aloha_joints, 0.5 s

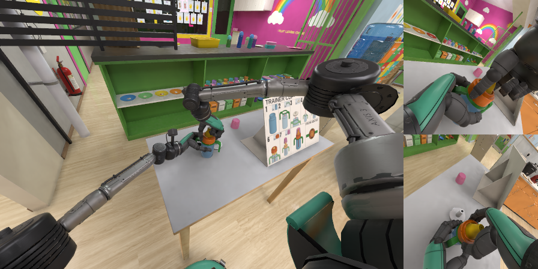R joints 116 48 -117 101 79 -97 144, 506 -280 108, 3 11 -99, -3 -99 -11, 52, tips 16 19 124, 24 86 125, 6 87 125, -10 43 56, -22 42 51. L joints 63 -3 -77 52 135 -23 -6, 508 -288 66, -41 -86 -28, -90 43 0, 52, tips 16 -10 124, 21 -77 125, 4 -78 125, -13 -78 122, -28 -73 109. Torso joints 230. Base. Head -27 33. Camera 141 -40 490, 66 -38 -65, -45 -89 6
[1.100, -0.057, -1.343, 0.906, 2.350, -0.393, -0.106, 0.54, 0.016, -0.010, 0.124, 0.021, -0.077, 0.125, 0.004, -0.078, 0.125, -0.013, -0.078, 0.122, -0.028, -0.073, 0.109, 2.021, 0.832, -2.049, 1.771, 1.384, -1.701, 2.505, 0.54, 0.016, 0.019, 0.124, 0.024, 0.086, 0.125, 0.006, 0.087, 0.125, -0.010, 0.043, 0.056, -0.022, 0.042, 0.051, 0.230, 0.000, 0.000, 0.000, -0.470, 0.577]

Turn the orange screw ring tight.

[1.093, -0.064, -1.335, 0.891, 2.350, -0.401, -0.117, 0.39, 0.016, -0.042, 0.118, 0.020, -0.060, 0.122, 0.005, -0.068, 0.123, -0.012, -0.074, 0.121, -0.028, -0.073, 0.109, 2.019, 0.828, -2.051, 1.767, 1.384, -1.708, 2.507, 0.67, 0.015, 0.010, 0.124, 0.025, 0.094, 0.125, 0.006, 0.094, 0.125, -0.010, 0.042, 0.058, -0.022, 0.041, 0.052, 0.230, 0.000, 0.000, 0.000, -0.469, 0.576]
